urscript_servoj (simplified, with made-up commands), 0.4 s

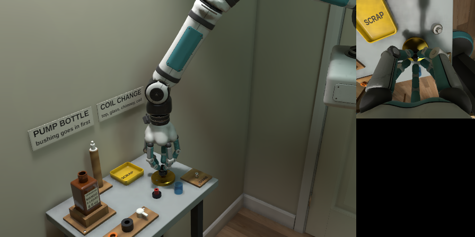R joints -22 64 84 0 33 -160, 604 222 62, 0 0 -100, -100 -3 0, 25, tips 0 -22 147, 19 -6 146, 12 16 146, -12 17 146, -19 -6 146. Torso joints 845. Camera 169 1004 641, 39 -82 -43, -91 -42 -3
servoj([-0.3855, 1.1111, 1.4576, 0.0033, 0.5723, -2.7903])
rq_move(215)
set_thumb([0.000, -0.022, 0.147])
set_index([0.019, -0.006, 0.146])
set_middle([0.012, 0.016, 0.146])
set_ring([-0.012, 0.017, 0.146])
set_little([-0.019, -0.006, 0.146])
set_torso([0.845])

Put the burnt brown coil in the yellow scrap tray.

servoj([-0.3854, 1.1315, 1.4445, 0.0079, 0.5625, -2.7943])
rq_move(232)
set_thumb([0.000, -0.015, 0.146])
set_index([0.013, -0.004, 0.147])
set_middle([0.008, 0.011, 0.147])
set_ring([-0.009, 0.012, 0.146])
set_little([-0.014, -0.004, 0.147])
